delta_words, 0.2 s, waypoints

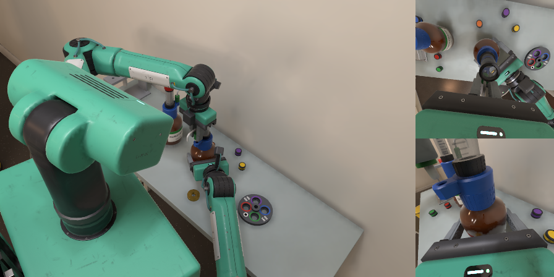R 38 905 774, -23 34 91, 97 0 25, 89. L 12 777 744, 0 100 0, 71 -1 -71, 15. Base. Camera 1768, 4 73 68, 100 -6 0

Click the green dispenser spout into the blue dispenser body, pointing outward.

R right 0 tipaway 0 close 10 L right 2 down 10 tipaway 0 close 15 B500500500
